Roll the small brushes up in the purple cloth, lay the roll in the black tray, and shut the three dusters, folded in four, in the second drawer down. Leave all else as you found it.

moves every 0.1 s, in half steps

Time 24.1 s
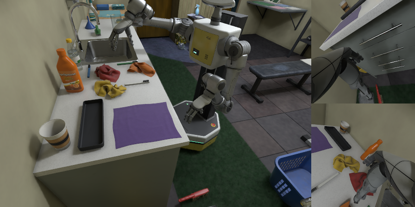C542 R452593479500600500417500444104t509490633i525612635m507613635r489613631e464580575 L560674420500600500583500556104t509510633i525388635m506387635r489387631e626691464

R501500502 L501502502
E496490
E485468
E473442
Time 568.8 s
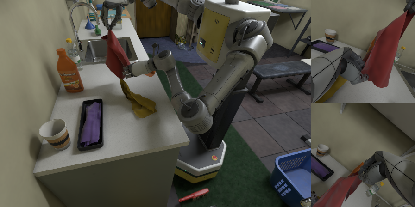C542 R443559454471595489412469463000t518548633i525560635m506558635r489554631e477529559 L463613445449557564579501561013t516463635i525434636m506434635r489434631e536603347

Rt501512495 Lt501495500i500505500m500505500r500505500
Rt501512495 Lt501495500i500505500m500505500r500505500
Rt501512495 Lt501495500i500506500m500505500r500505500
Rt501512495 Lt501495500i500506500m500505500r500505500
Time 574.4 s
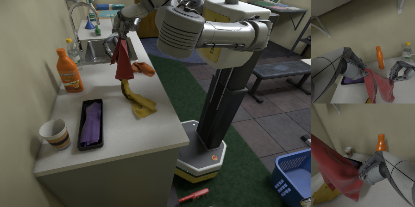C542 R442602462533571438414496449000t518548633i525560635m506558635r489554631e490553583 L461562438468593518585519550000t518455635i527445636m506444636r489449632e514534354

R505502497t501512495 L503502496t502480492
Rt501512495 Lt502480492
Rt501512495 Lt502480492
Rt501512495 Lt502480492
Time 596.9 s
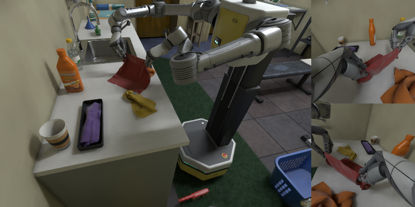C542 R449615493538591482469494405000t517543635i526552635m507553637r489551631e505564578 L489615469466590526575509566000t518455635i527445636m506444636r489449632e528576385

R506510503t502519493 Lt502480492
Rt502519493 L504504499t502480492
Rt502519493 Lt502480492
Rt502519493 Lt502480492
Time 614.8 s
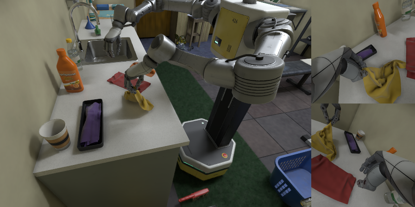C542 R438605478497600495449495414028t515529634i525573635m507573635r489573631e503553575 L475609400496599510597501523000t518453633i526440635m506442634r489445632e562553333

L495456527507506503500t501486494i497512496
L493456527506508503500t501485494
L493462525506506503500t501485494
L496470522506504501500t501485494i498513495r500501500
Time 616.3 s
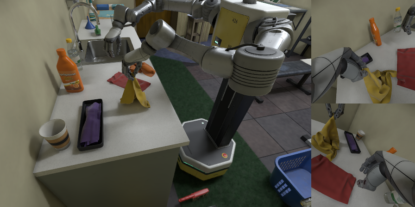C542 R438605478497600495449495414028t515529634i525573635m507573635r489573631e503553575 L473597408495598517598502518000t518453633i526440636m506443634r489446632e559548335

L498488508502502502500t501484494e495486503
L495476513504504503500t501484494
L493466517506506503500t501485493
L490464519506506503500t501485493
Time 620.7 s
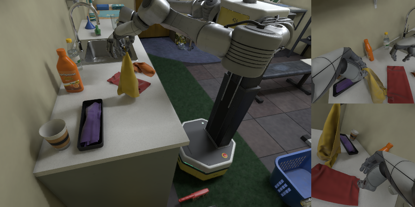C542 R444606475503599486432491427030t515528634i525574635m507574635r489574631e505556578 L465573421490595530599508506000t518453633i526440636m506443634r489446632e554538340

R529506487488526490500 Lt501484493
R529504487487526491500 Lt501484493
R529504489485526491500 Lt501484493
R529504489486528489500 Lt501484493
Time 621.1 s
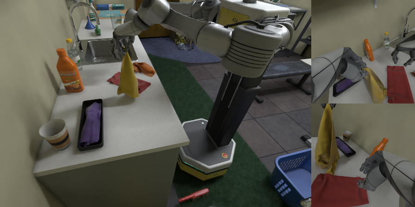C542 R449606472506597476419490442030t515528634i525574636m507574635r489574631e507562580 L464573421490595530599508506000t518453633i526440636m506443634r489446632e554538340

R529506489488528490500 Lt501484493
R529506487488526490500 Lt501484493
R529506487488526490500 Lt501484493
R529506487488526490500 Lt501484493
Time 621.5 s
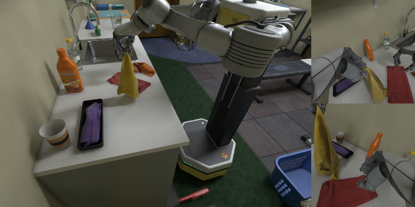C542 R455607470508594465408493460030t515528634i525574635m507574635r489574631e508568581 L464573421490595530599508506000t518453633i526440636m506443634r489446632e554538340

R529506489488526490500i500499500 Lt501484493
R529506487487526491500t500502500r500499500 Lt501484493
R527508487487526491500t500506499i500496499m500499500e498526487 Lt501484493
R523512484487528493500t500501500i500499500m499500500e498530487 Lt501484493
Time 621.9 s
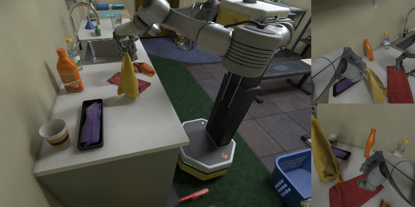C542 R460608467506589456402497480027t515530634i525572635m507574635r489574631e509574580 L464573421490595530599508506000t518453633i526440636m506443634r489446632e554538340

R522512482486528499500t500499500m500499500e499542482 Lt501484493
R518514479485526503500 Lt501484493
R517514477485526503500i500501500 Lt501484493
R515516476485528503500 Lt501484493
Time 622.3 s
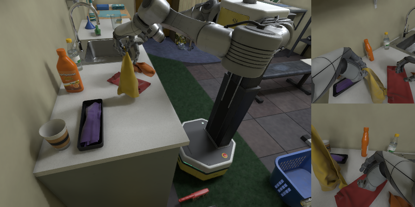C542 R463610462496584446400495500027t515529634i525572635m507573635r489573631e510585576 L464573421490595530599508506000t518453633i526440636m506443634r489446632e554539340

R515518476485528505500 Lt501484493
R515518476485526505500 Lt501484493
R515516476485526505500 Lt501484493
R515516476485528505500 Lt501484493
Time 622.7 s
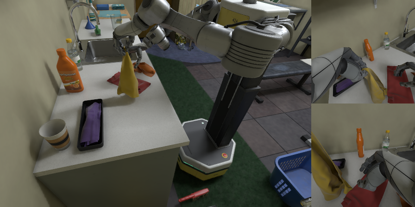C542 R465613457482577439402493520028t515529634i525573635m507573635r489573631e512599568 L464573421490595530599508506000t518453633i526440636m506443634r489446632e554539340

R515518474485528505500 Lt501484493
R513518474485528505500e507548444 Lt501484493
R513518476485528503500 Lt501484493
R515516476485528503500 Lt501484493
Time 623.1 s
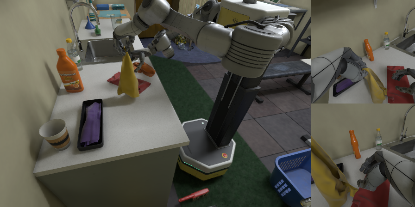C542 R467616452467569436409494540028t515529634i525573635m507573635r489573631e515610558 L464573421490595530599508506000t518453633i526440636m506443634r489446632e554538340

R515518474485528505500 Lt501484493
R515516474485528505500 Lt501484493
R513516474485528505500 Lt501484493
R512514478487524504500e511526445 Lt501484493
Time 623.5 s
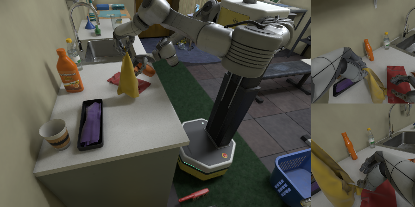C542 R469618447452561437419497558028t515529634i525573635m507573635r489573631e519620545 L465573421490595530599508506000t518453633i526440636m506443634r489446632e554538340

R511512484491518502500 Lt501484493
R506508491496512501500 Lt501484493
R503506496498504502500 Lt501484493
Lt501484493
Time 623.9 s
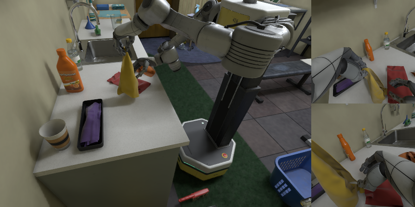C542 R470620445446557439424499566028t515529634i525573635m507573635r489573631e521623539 L465573421490595530599508506000t518453633i526440636m506443634r489446632e554538340

R504500503500500500500 Lt501484493
Lt501484493
Lt501484493
Lt501484493
Lt501484493
Lt501484493
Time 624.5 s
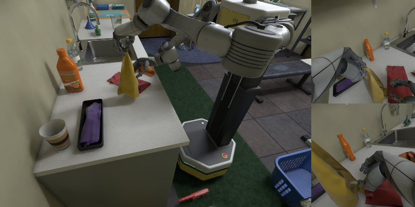C542 R470620445446558439424499566028t515529634i525573635m507573635r489573631e521623539 L465573421490595530599508506000t518453633i526440636m506443634r489446632e554538340

R498504498 Lt501484493
R493506493 Lt501484493
R489508486 Lt501484493
R483508481 Lt501484493
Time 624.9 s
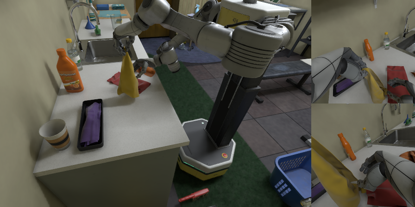C542 R468621442446558439424499566028t515529634i525573635m507573635r489573631e520623538 L465573421490595530599508506000t518453633i526440636m506443634r489446632e554538340

R480510476 Lt501484493
R480510476e486490479 Lt501484493
R480510476e486490479 Lt501484493
R480510478e490492480 Lt501484493
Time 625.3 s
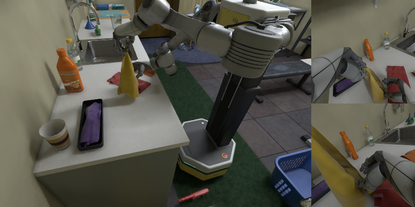C542 R463623437446558439424499565028t515529634i525573635m507573635r489573631e519622534 L464573421490595530599508506000t518453633i526440636m506443634r489446632e554538340

R483510481498500500500e491494482 Lt501484493
R489508486 Lt501484493
R495504493 Lt501484493
Lt501484493
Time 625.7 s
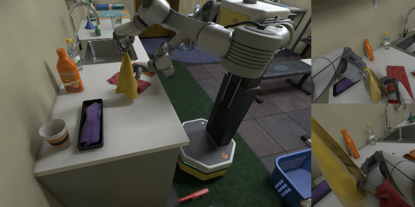C542 R461624434446557438424499566028t515529634i525573635m507573635r489573631e518622531 L464573421490595530599508506000t518453633i526440636m506443634r489446632e554539340

Lt501484493
R502502502 Lt501484493
Lt501484493
Lt501484493
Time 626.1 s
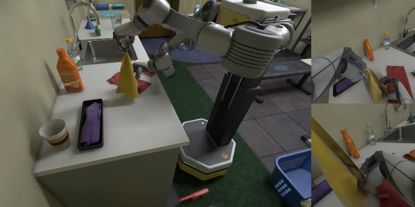C542 R461624434446557438424499566028t515529634i525573635m507573635r489573631e518622531 L465573421490595530599508506000t518453633i526440636m506443634r489446632e554538340

Lt501484493
Lt501484493
Lt501484493
Lt501484493
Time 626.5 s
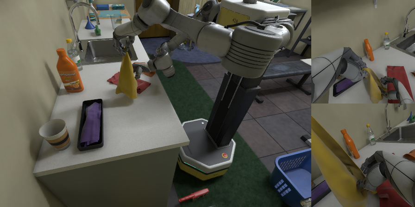C542 R461624434446557438424499566028t515529634i525573635m507573635r489573631e518622531 L465573421490595530599508506000t518453633i526440636m506443634r489446632e554538340

Lt501484493
Lt501484493
Lt501484493
Lt501484493
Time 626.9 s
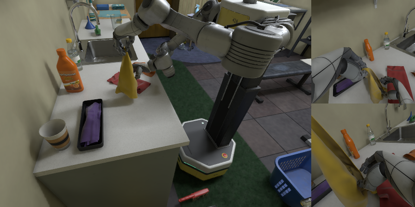C542 R461624434446557438424499566028t515529634i525573635m507573635r489573631e518622531 L465573421490595530599508506000t518453633i526440636m506443634r489446632e554539340

Lt501484493
Lt501484493
Lt501484493
Lt501484493
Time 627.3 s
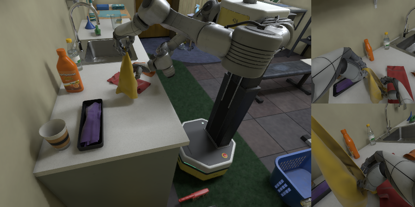C542 R461624434446557438424499566028t515529634i525573635m507573635r489573631e518622531 L465573421490595530599508506000t518453633i526440636m506443634r489446632e554539340

Lt501484493
Lt501484493
Lt501484493
Lt501484493
Lt501484493
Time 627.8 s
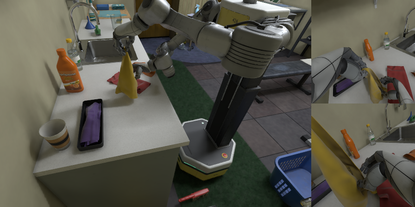C542 R461624434446557438424499566028t515529634i525573635m507573635r489573631e518622531 L465573421490595530599508506000t518453633i526440636m506443634r489446632e554539340

Lt501484493
Rt500502500i500497500m500497500r500497500 Lt501484493
Rt501504500i500495500m500496500r500495500 Lt501484493
Ri500495500m500496500 Lt501484493
